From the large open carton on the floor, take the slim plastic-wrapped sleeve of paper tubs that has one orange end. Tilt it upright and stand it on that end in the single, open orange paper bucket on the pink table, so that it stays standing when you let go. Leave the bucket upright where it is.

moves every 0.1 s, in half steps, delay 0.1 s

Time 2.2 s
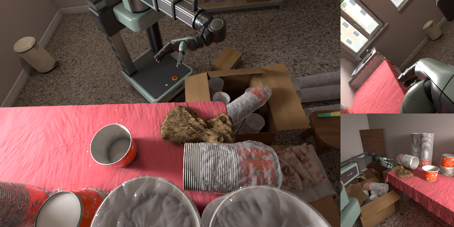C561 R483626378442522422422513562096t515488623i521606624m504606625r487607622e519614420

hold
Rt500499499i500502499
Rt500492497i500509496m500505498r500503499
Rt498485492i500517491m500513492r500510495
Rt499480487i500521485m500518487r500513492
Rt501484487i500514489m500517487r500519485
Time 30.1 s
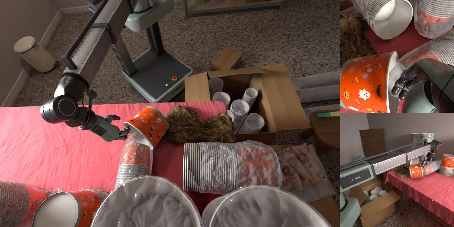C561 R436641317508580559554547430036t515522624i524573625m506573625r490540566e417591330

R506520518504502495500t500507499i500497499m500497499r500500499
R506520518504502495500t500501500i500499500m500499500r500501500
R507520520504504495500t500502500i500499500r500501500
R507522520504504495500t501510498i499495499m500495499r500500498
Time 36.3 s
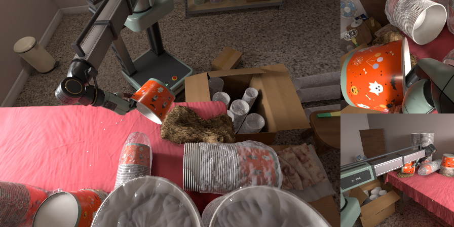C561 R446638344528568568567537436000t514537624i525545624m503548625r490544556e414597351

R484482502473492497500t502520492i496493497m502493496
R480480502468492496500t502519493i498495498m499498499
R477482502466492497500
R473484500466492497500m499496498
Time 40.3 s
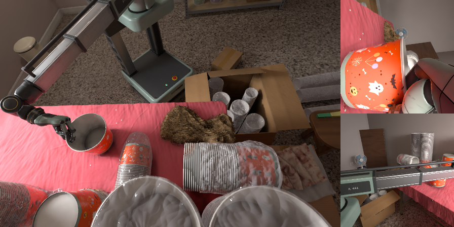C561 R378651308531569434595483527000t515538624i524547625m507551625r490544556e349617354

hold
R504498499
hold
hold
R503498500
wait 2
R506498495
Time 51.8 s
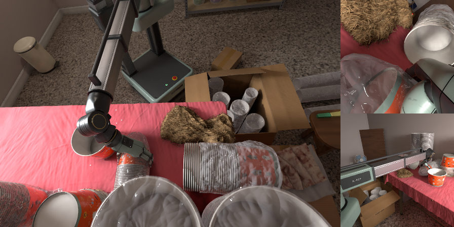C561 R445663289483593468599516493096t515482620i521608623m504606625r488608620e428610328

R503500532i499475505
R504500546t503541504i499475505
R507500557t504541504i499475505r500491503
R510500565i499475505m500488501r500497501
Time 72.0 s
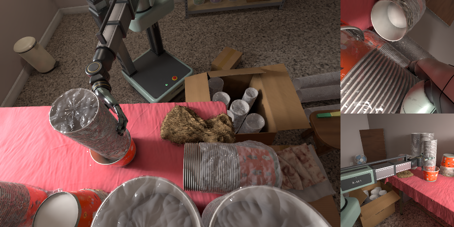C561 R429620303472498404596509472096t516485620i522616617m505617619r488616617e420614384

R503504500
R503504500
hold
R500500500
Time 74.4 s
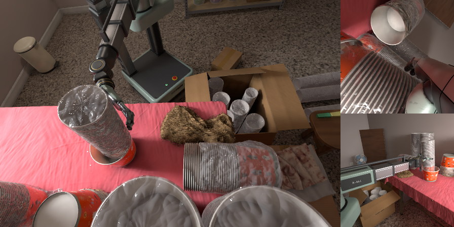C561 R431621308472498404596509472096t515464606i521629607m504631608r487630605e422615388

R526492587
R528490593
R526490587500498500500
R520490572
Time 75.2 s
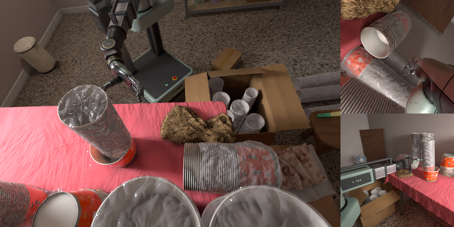C561 R438619332473498404596509473096t515464606i521629607m504631608r487630605e428613413

hold
hold
hold
hold
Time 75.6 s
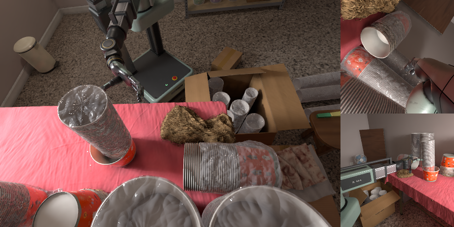C561 R438619332473498404596509473096t515464606i521629607m504631608r487630605e428613413

hold
hold
hold
hold
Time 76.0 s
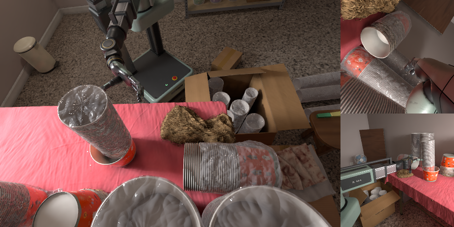C561 R438619332473498404596509473096t515464606i521629607m504631608r487630605e428613413

done
